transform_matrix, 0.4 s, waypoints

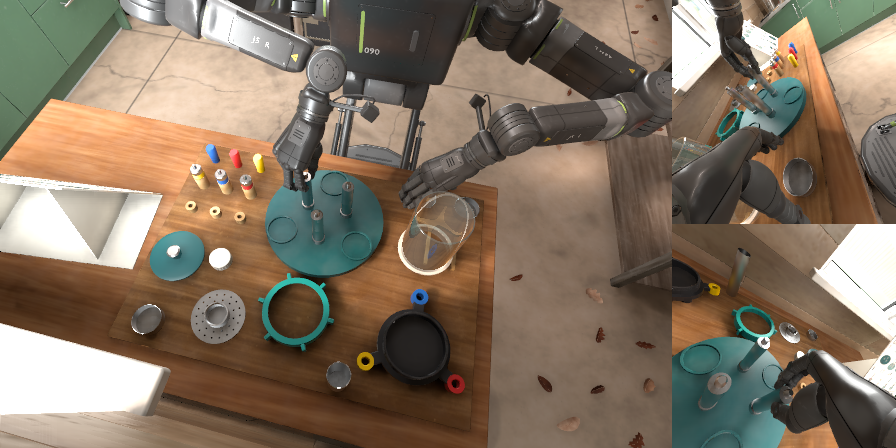R 432 -116 131, 0 1 -100, 93 -38 0, 15, tips 16 32 124, 25 61 125, 7 62 125, -10 43 56, -22 42 51. L 356 147 63, 0 0 -100, -39 92 0, 96, tips 15 12 123, 21 -106 124, 4 -106 125, -13 -107 122, -28 -104 102. Base. Camera 828 25 755, -44 -8 -89, -21 98 1
right matrix: 0.376 0.927 0.002 0.432 0.927 -0.376 0.007 -0.116 0.008 -0.001 -1.000 0.131; gripper: 0.015; thumb: 0.016 0.032 0.124; index: 0.025 0.061 0.125; middle: 0.007 0.062 0.125; ring: -0.010 0.043 0.056; little: -0.022 0.042 0.051
left matrix: -0.920 -0.392 -0.001 0.356 -0.392 0.920 0.000 0.147 0.001 0.000 -1.000 0.063; gripper: 0.096; thumb: 0.015 0.012 0.123; index: 0.021 -0.106 0.124; middle: 0.004 -0.106 0.125; ring: -0.013 -0.107 0.122; little: -0.028 -0.104 0.102
base: 0.000 0.000 0.000

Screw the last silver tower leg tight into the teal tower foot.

right matrix: 0.947 0.321 -0.005 0.433 0.321 -0.947 -0.007 -0.117 -0.007 0.005 -1.000 0.131; gripper: 0.000; thumb: 0.017 0.058 0.114; index: 0.022 0.049 0.121; middle: 0.006 0.049 0.119
left matrix: -0.920 -0.392 -0.002 0.356 -0.392 0.920 0.000 0.147 0.001 0.001 -1.000 0.063
